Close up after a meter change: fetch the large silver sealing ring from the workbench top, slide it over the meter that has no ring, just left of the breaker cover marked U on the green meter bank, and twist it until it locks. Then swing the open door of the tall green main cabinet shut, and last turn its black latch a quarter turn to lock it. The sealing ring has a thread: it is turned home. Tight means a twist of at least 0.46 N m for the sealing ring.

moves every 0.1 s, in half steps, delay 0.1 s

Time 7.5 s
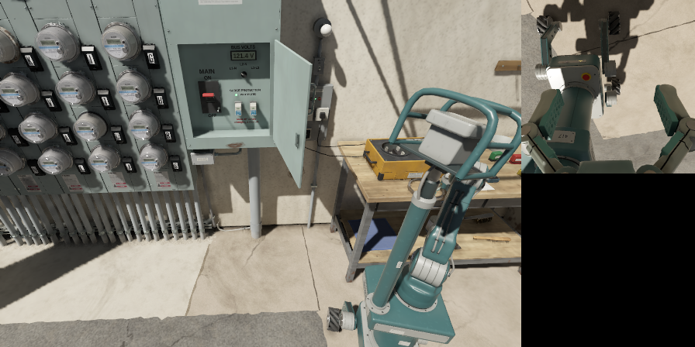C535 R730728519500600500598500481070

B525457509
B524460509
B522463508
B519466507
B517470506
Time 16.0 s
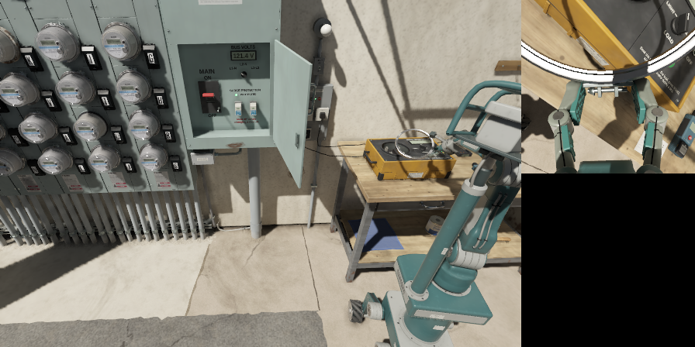C535 R718683557495567574569449551037

R461450481538534530500
R474462480528524526500
R483472483523518520500
R485476484520516517500
R487476482519516518500
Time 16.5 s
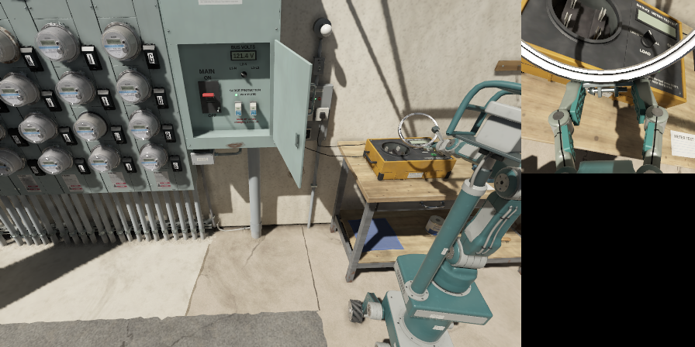C535 R710673553504543590589458516037

R490476482519512518500
R495482488513506512500
hold
R500496497
R500498497500500500500
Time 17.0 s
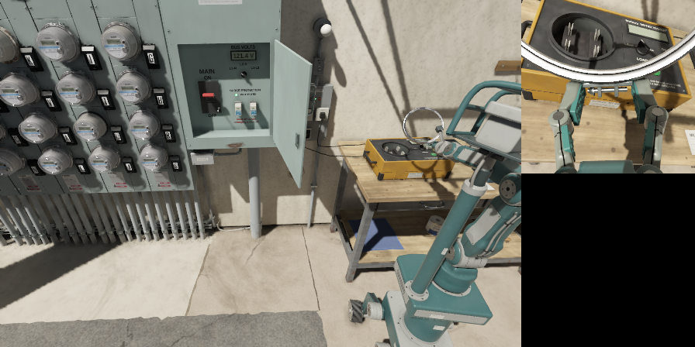C535 R708670550507533594594466505037

hold
hold
R501496499
hold
hold
hold
R503496500
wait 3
R500496497501500501500
R496490493507504505500
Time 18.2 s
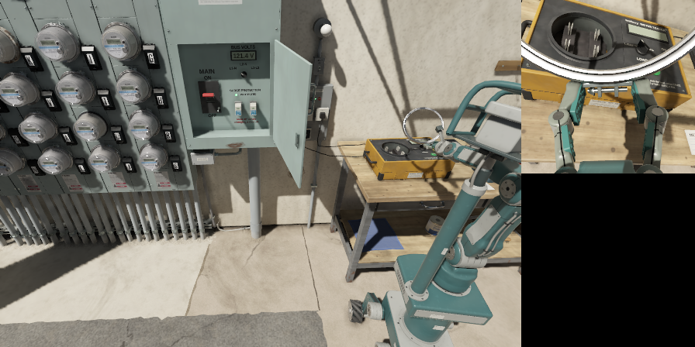C535 R708670550507533594594466505037

R491482484515508514500
R486472472524512524500
R485466462532516530500
R487464453536518535500
R493466444537518539500
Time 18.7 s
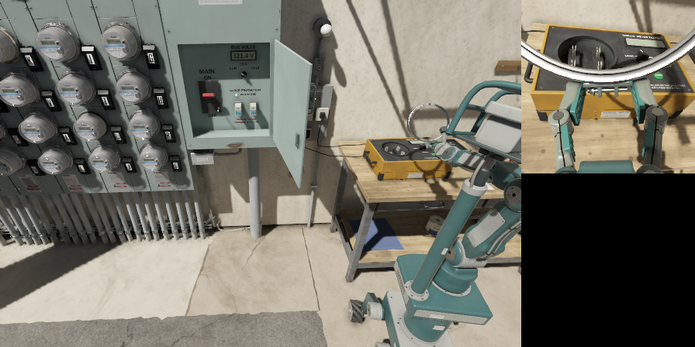C535 R705664544513516598598485490037

R499470442537516539500
R505478445533514534500
R508484452525512528500
R508490466516510518500
R505494485508506509500
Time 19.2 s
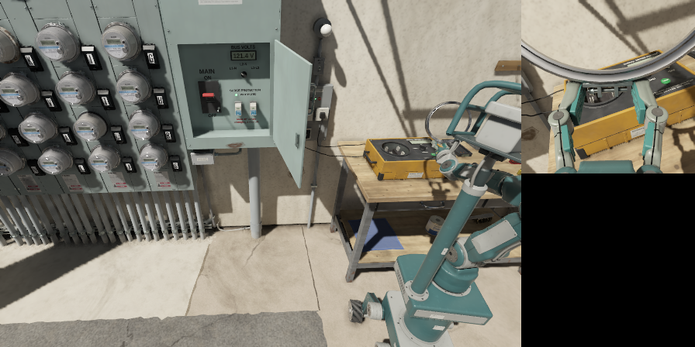C535 R705658530525492597595521477037

hold
hold
hold
hold
B499501500
B497504499
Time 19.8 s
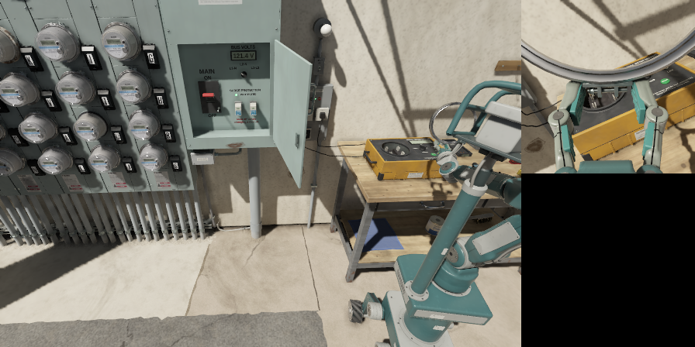C535 R705658529527491596594523476037

B494508499
B490513498
B487518497
B484522496
B481525496
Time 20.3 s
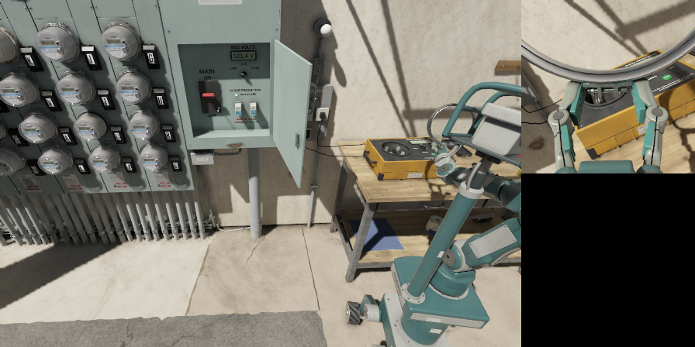C535 R698658524528491596594524475037

B477528495
B474532494
B472536494
B470540494
B467543493
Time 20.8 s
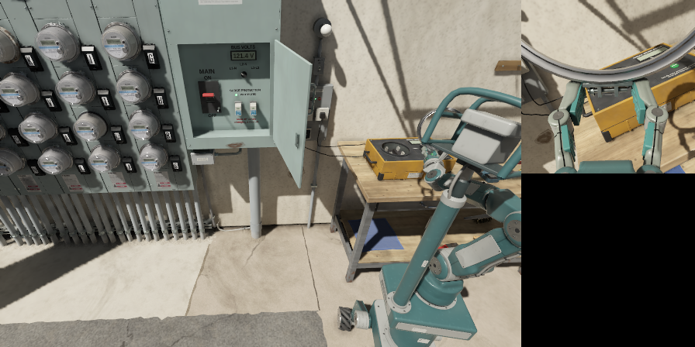C535 R681658513530491595593524473037

B465545492
B463548491
B461551491
B459553491
B458554491
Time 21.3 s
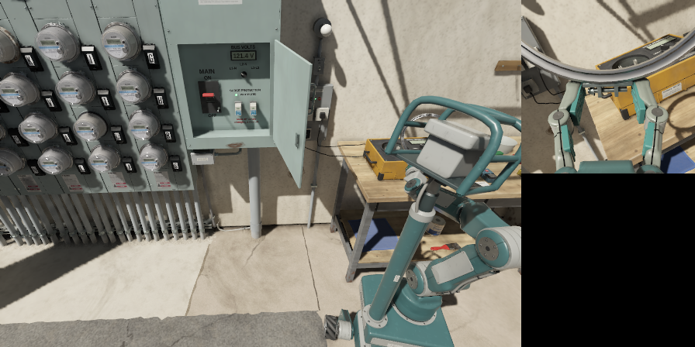C535 R654658497533491594592524470037

B457556491
B456558490
B455559490
B454559490
B454559490
